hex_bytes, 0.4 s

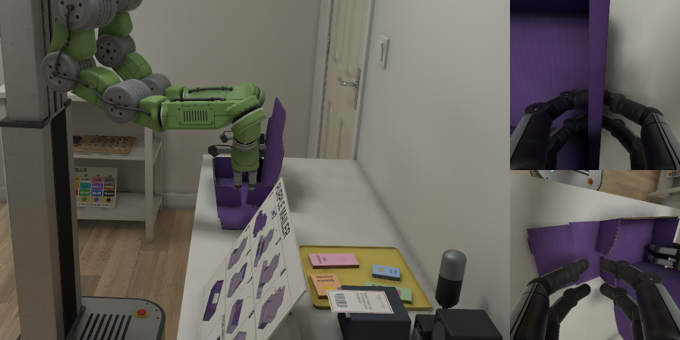R 1 576 1483, 1 85 52, -10 -52 85, 12, tips 19 -14 147, 18 14 146, -18 14 147, -18 -14 146. L 13 675 1792, 2 100 -1, -11 1 99, 7, tips 18 11 144, 18 -12 142, -18 -11 143, -18 10 144. Base. Camera 689, 2 34 94, 100 -5 0

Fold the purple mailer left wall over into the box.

97F890AF694282B805FFF8008947C58007467B58007387AF8008BC7B48038027FE800800800F54800800800800800800800800800800800800800800800
